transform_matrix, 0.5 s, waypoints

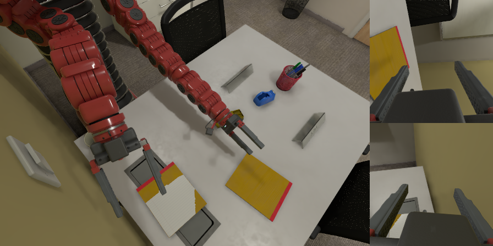R 865 -231 392, 79 -24 -57, -28 -96 1, 80. L 955 164 150, 99 -1 -15, 15 -2 99, 80. Camera 958 -224 825, -32 36 -88, 69 72 4
right matrix: 0.548 -0.280 0.788 0.865 -0.151 -0.960 -0.236 -0.231 0.823 0.010 -0.568 0.392; gripper: 0.080
left matrix: 0.016 0.151 0.988 0.955 1.000 -0.023 -0.012 0.164 0.021 0.988 -0.151 0.150; gripper: 0.080

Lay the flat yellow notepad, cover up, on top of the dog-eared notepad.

right matrix: 0.548 -0.280 0.788 0.864 -0.152 -0.960 -0.236 -0.231 0.823 0.010 -0.568 0.392
left matrix: -0.043 0.120 0.992 0.957 0.999 0.008 0.043 0.206 -0.003 0.993 -0.120 0.153
